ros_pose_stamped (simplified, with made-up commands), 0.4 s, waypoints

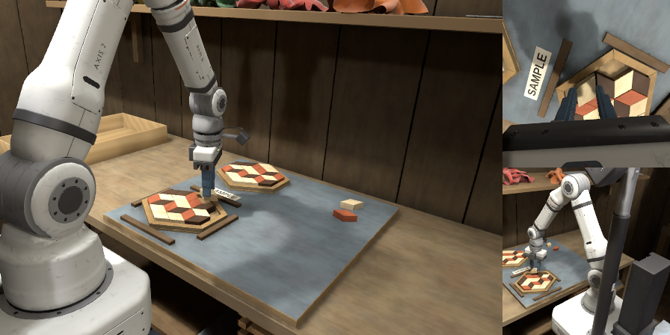R 487 71 75, 1 0 -100, -87 -49 -1, 29. Base. Camera -171 -536 495, 75 55 -37, 60 -80 4
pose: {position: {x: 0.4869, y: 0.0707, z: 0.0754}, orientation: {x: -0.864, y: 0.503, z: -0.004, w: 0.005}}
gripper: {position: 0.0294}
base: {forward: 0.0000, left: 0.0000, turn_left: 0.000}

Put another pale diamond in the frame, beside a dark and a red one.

pose: {position: {x: 0.4856, y: 0.0726, z: 0.0736}, orientation: {x: -0.864, y: 0.503, z: -0.003, w: 0.005}}
gripper: {position: 0.0002}
